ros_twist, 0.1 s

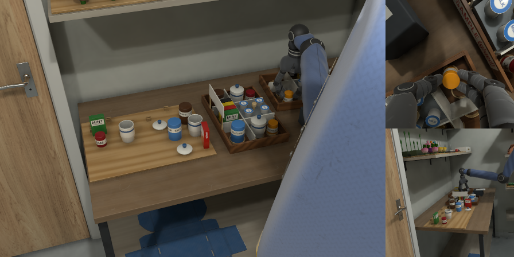R 543 -847 60, 0 0 -100, 96 27 0, 29, tips 0 -25 176, 15 26 178, -15 25 178. Base. Camera 2 521 1021, 48 -62 -63, -80 -60 -2

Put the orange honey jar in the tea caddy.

twist: {linear: {x: 0.000, y: 0.005, z: -0.025}, angular: {x: 0.00, y: 0.00, z: 0.00}}
gripper: {position: 0.014}
thumb: {thumb_x: 0.000, thumb_y: 0.000, thumb_z: 0.000}
index: {index_x: 0.000, index_y: 0.000, index_z: 0.000}
middle: {middle_x: 0.000, middle_y: 0.000, middle_z: 0.000}
cmd_vel: {linear: {x: 0.000, y: 0.000}, angular: {z: 0.00}}
